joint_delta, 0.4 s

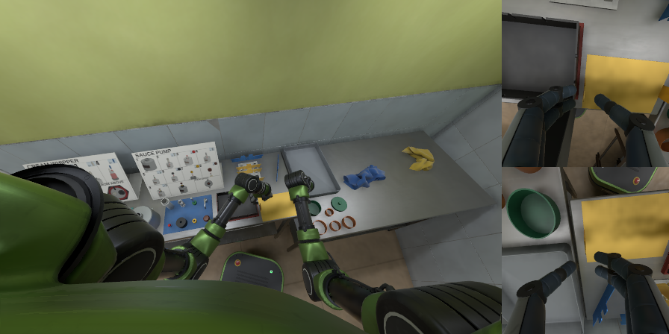R joints -18 3 94 -39 -88 -95, 514 -149 102, 10 4 -99, -40 92 0, 26, tips 0 -22 146, 12 21 147, -12 21 147. L joints -20 -6 104 30 -71 130, 435 39 103, 0 0 -100, 40 -92 0, 26, tips 0 22 145, 12 -21 146, -12 -21 146. Torso joints 788. Base. Camera 102 16 940, 53 12 -84, 22 -98 0

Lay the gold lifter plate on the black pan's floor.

R499482518500497502499t500500500i500500500m500500500 L488485514495506511501t500500501i500500500m500500500 B500500500
